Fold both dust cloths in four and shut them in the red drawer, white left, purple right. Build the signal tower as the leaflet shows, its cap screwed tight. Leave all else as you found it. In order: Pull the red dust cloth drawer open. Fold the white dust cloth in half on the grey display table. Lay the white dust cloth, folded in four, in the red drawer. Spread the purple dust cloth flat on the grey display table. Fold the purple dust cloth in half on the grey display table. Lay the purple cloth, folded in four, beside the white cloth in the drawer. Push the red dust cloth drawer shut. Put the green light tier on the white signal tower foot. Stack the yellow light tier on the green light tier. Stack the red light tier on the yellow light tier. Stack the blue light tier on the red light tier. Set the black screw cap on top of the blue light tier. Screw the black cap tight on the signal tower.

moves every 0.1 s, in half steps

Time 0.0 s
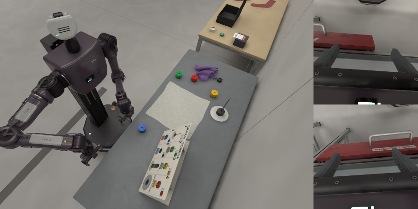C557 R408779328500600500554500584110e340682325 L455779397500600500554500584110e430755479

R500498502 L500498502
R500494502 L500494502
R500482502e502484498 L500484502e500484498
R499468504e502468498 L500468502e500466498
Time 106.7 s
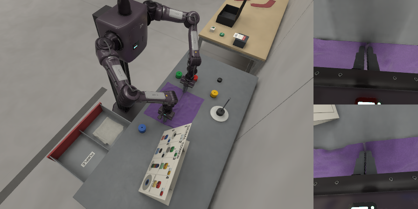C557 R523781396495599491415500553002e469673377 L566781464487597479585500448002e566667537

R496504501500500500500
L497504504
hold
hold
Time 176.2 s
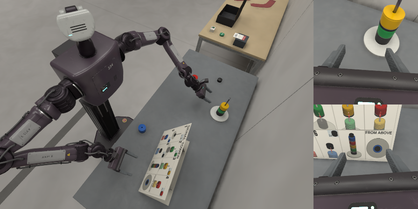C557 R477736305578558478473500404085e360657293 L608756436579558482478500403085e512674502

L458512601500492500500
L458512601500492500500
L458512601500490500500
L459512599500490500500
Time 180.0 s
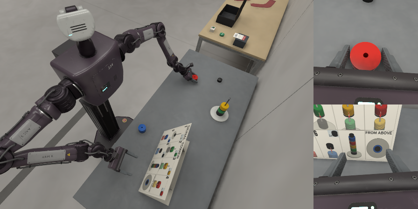C557 R477736305578558478473500404085e360657293 L596778497581558498497500400059e505670510

hold
L498498500
hold
L498498500500500500493
L498498500500500500504
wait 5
L498482500
L498464498
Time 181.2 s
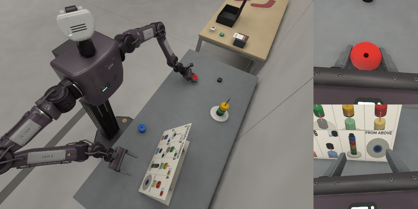C557 R477736305578558478473500404085e360657293 L596777497581559498497500400055e505669510

L501440494
L505426483500502498500
L514422460500506498500
L524428437498508500500
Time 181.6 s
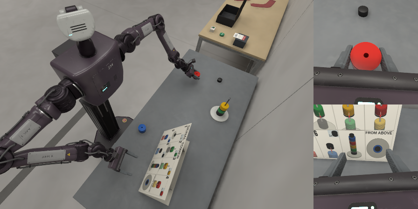C557 R477736305578558478473500404085e360657293 L598762493581558496495500400055e503659514

L530434426500508502500
L532438422500508500500
L532440420500510500500
L531442420500510500500
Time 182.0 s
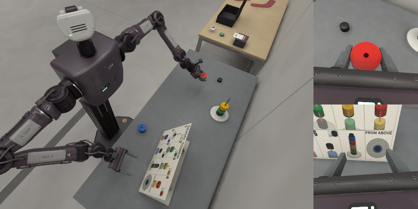C557 R477736305578558478473500404085e361657293 L605749475581558491488500401055e503656514

L532440420500510500500
L531440420500510500500
L532440420500508500500
L532440420500508500500
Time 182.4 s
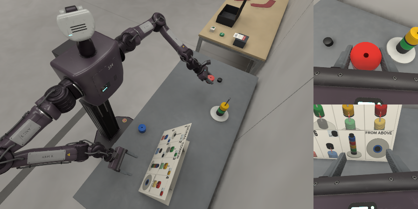C557 R477736305578558478473500404085e360657293 L613736458580559485481500402055e506658511

L532440420500510500500
L530442422500510500500
L531442420500508500500
L533444418500508500500
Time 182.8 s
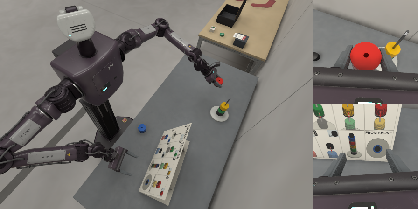C557 R477736305578558478473500404085e360657293 L621723440578559480475500403055e512664505

L533454414500508500500e545522444
L534468412
L535480414
L530492424
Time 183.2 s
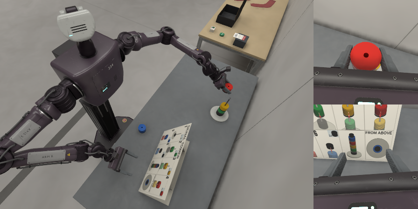C557 R477736305578558478473500404085e360657293 L630717421577559477471500404055e522669491

L523498443
L514502462498502498500
L505506481
L499510494500500500500
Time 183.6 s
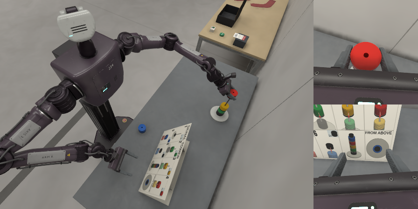C557 R477736305578558478473500404085e360657293 L634717411578558476470500405055e526672483

L498512500
L498514500
hold
hold
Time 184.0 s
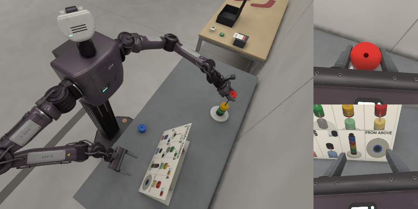C557 R477736305578558478473500404085e360657293 L634720410577559476470500404055e526673482

hold
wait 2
L498498502
L497498504
hold
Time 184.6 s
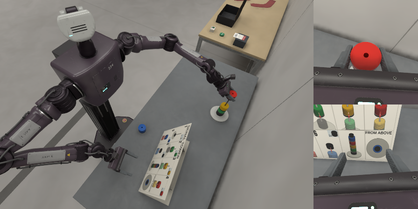C557 R477736305578558478473500404085e360657293 L634720411577559476471500404055e526673482

L498496502
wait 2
L498498500
L500500498
L500504498
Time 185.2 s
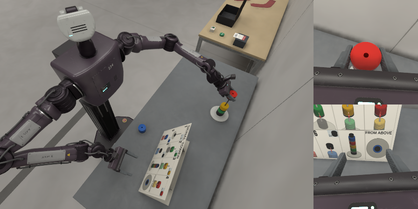C557 R477736305578558478473500404085e360657293 L634720411577559476470500404055e526673482

L498508500
L496510501
L496508501
L498508502
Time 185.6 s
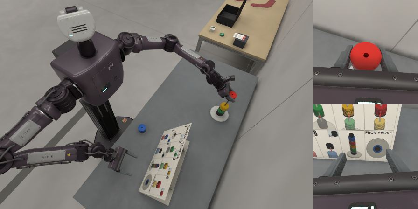C557 R477736305578558478473500404085e360657293 L634723411577559476470500404055e526674482

L498508502
L498506500
hold
hold
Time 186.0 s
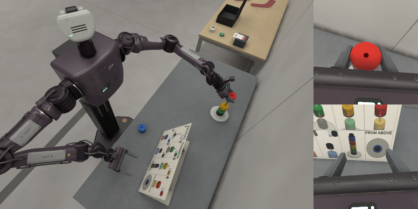C557 R477736305578558478473500404085e360657293 L635724410577559476470500404055e526674481

hold
L496516501
L498536502
L498554502
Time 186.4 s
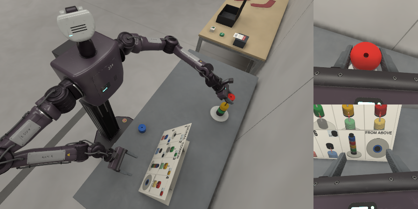C557 R477736305578558478473500404085e360657293 L635730411577559476471500404055e526676480

L498560500
L496554501
L496538501
L496528501
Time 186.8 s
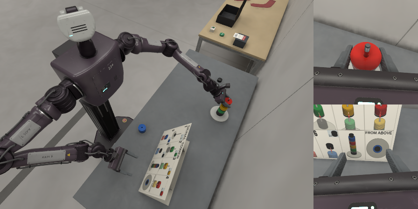C557 R477736305578558478473500404085e360657293 L634741411577559476471500404055e525680478

L498520502
L498516500
L498516502500500500530
hold
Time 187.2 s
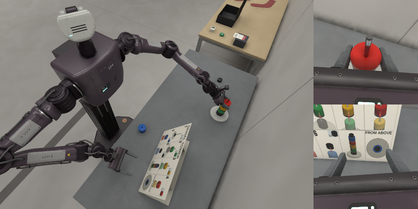C557 R477736305578558478473500404085e360657293 L634745411577559476470500404055e525681476

hold
hold
hold
hold
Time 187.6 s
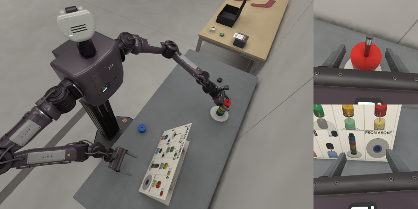C557 R477736305578558478473500404085e360657293 L634745411577559476470500404085e525682476

hold
hold
L477496507
L451492515
L424488523500502500500
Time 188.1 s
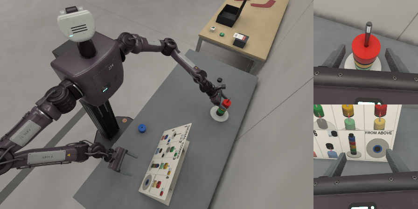C557 R477736305578558478473500404085e360657293 L627745413577559476470500405085e523681481

L404490522500506500500
L392498508500518500500
L388508489500532500500
L389516475500540500500
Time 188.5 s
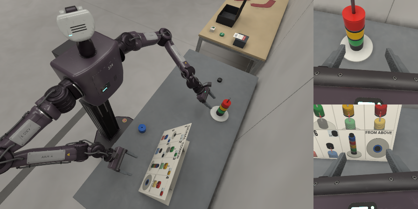C557 R477736305578558478473500404085e360657293 L603745413572559463454501411085e516674497

L389518471498542500500
L389518471498544500500
L387518471500544500500
L385518470500544500500
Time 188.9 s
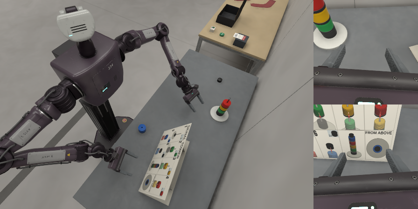C557 R477736305578558478473500404085e360657293 L579749406556559442428500431085e511670505

L385516472498544500500
L387518473500544500500
L387518475500544500500
L385516474500544500500
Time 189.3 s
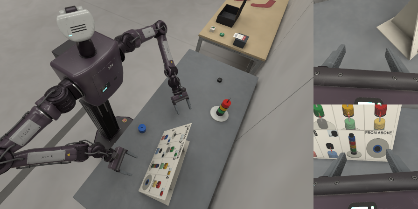C557 R477736305578558478473500404085e360657293 L554753399534558426409500458085e508668508

L386516477500544500500
L386516477498544502500
L384518476498542502500
L384518478500542500500
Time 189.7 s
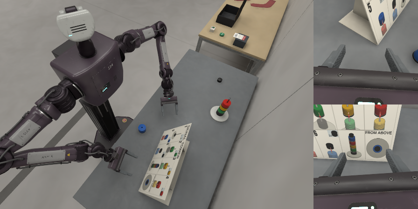C557 R477736305578558478473500404085e360657293 L528757394508558419400500490085e508669508

L384516478500544500500
L384516478500544500500e513518484
L386518480500542500500e516522476
L388516481500542500500
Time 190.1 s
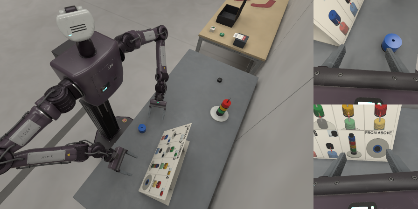C557 R477736305578558478473500404085e360657293 L503761389482558421403501523085e510673504

L391516483500542500500
L415512487500532500500
L440508493500522502500
L468502497500512502500
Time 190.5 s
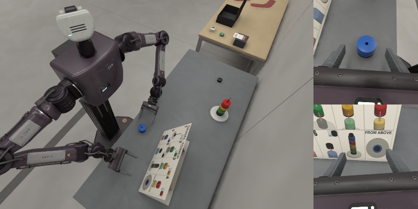C557 R477736305578558478473500404085e361657293 L486764386464558427410500544085e512679499

hold
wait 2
L500500502
hold
L500502502
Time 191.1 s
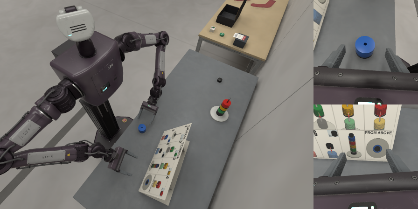C557 R477736305578558478473500404085e361657293 L486764386464558427410500544085e512680499

hold
L500500502
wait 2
L492512489
L486526476
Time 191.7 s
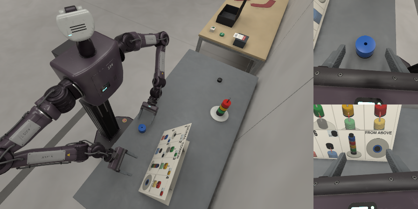C557 R477736305578558478473500404085e361657293 L486765385464558427410500544085e512681498

L481534467
L479538464
L479534468
L484528475
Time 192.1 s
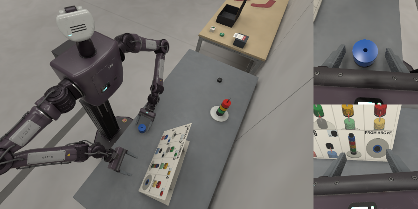C557 R477736305578558478473500404085e361657293 L481773377464558427410500544085e513690490

L487524478500500498500
L489522482
L493512491
hold
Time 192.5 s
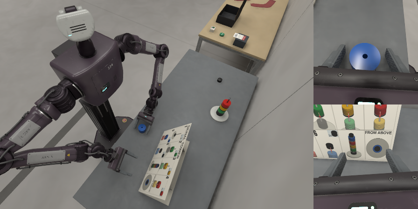C557 R477736305578558478473500404085e360657293 L479778373464558427410500544085e513694486

hold
L500500502500500500464
L500500502
hold
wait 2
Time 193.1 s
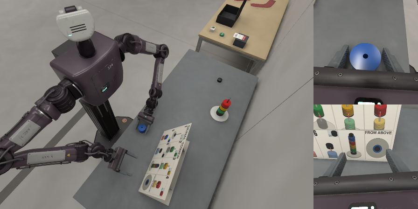C557 R477736305578558478473500404085e360657293 L479778373464558427410500544063e513694486

hold
hold
hold
L500498502500500500493
L500498502500500500504
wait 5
L498484502
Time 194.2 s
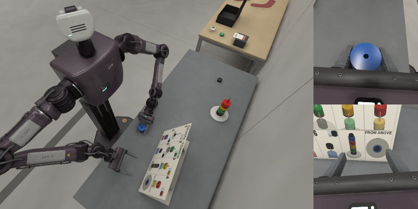C557 R477736305578558478473500404085e360657293 L480778373464558427410500544055e513694486

L500464502
L512442504500496500500
L525428506500490500500
L555432512500480500500
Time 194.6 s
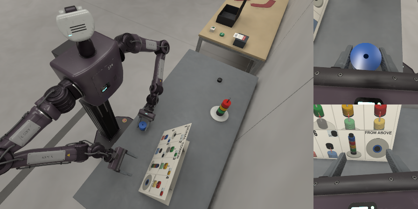C557 R477736305578558478473500404085e360657293 L482766373467558426409500541055e514688491

L582444519500470500500
L598454519498464500500
L602460520498462500500
L602464522498462500500
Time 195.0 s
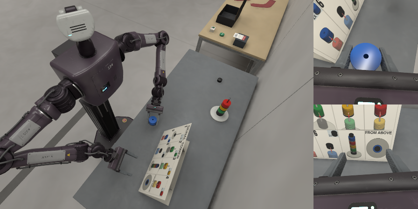C557 R477736305578558478473500404085e360657293 L503756377487558420401500516055e512678500

L604464522500462500500
L604462522500462500500
L604462522500462500500
L602462524500462500500
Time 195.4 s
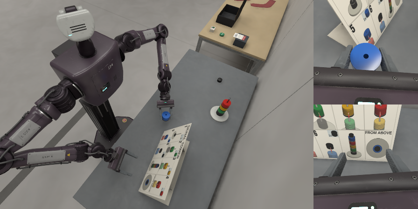C557 R477736305578558478473500404085e361657293 L526748382510558419401500487055e510671505

L602462524500462500500
L602462524500462498500
L601464526500462498500
L603462528500460500500
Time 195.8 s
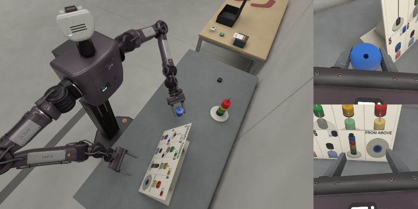C557 R477736305578558478473500404085e360657293 L550739388534558426409500459055e509667507

L601462526500460500500
L601462526500462500500
L599462527500462500500
L599462527500462498500
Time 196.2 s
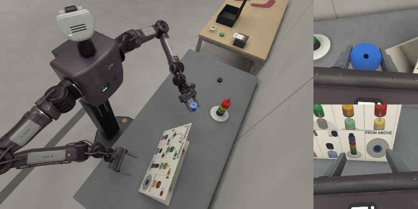C557 R477736305578558478473500404085e360657293 L573731394554558439425499433055e511666505

L599462529500462498500
L599460529500462500500e525506471
L599462529500462500500
L599462529500462500500
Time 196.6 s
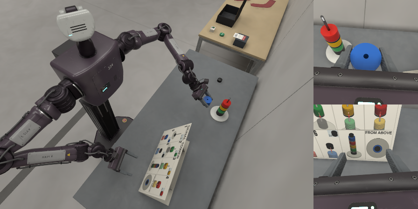C557 R477736305578558478473500404085e360657293 L595723400569558457448499415055e516668500

L597464529500464500500
L597468529500470500500
L597476527500478498500
L593486524500488498500
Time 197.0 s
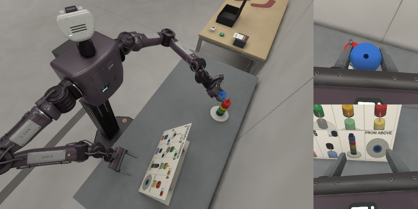C557 R477736305578558478473500404085e360657293 L618717407577558474469499405055e522671490

L584494521
L564498518
L543500513
L521506505
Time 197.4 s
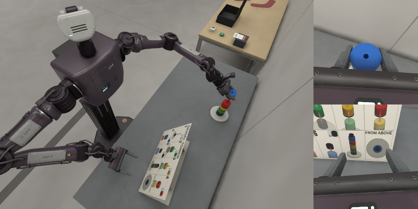C557 R477736305578558478473500404085e360657293 L633717411578558476470499404055e525672483

L508510503
L500514502
L498514500500500500500
L498508500
